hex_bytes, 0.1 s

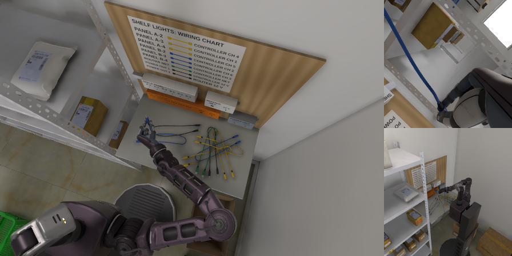R -172 772 287, 1 1 100, -99 10 1, 1, tips 11 30 104, 13 49 106, 6 37 54, -9 36 48, -18 34 44. Base. Camera 1977, 1 94 33, 100 -1 0

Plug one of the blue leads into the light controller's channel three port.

69B7C380B812765864FFF8017E97FE801819800800800800800800800800800800800800800
